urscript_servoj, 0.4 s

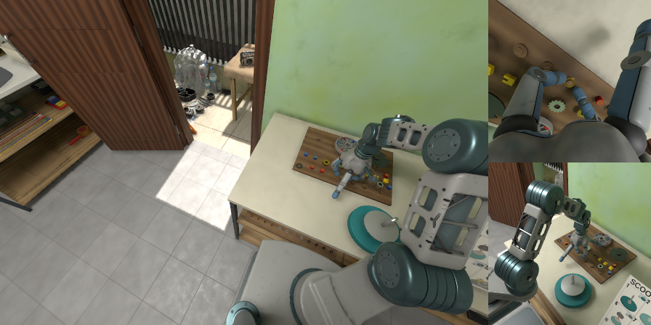R joints 47 -60 34 105 0 41 -67, 555 -30 837, 0 0 -100, 16 99 0, 24, tips 0 -22 157, 124 0 138, 0 21 157, -124 0 138. Torso joints 583. Base. Camera 5 192 1543, 51 23 -83, 41 -91 0
servoj([0.8178, -1.0500, 0.5987, 1.8267, -0.0027, 0.7169, -1.1716])
rq_move(217)
set_thumb([0.000, -0.022, 0.157])
set_index([0.124, 0.000, 0.138])
set_middle([0.000, 0.021, 0.157])
set_ring([-0.124, 0.000, 0.138])
set_torso([0.583])
set_base([0.000, 0.000, 0.0000])

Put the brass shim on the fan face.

servoj([0.8187, -1.0510, 0.5984, 1.8283, -0.0024, 0.7150, -1.1716])
rq_move(232)
set_thumb([0.000, -0.018, 0.157])
set_middle([0.000, 0.016, 0.157])
set_base([0.000, 0.000, -0.0002])
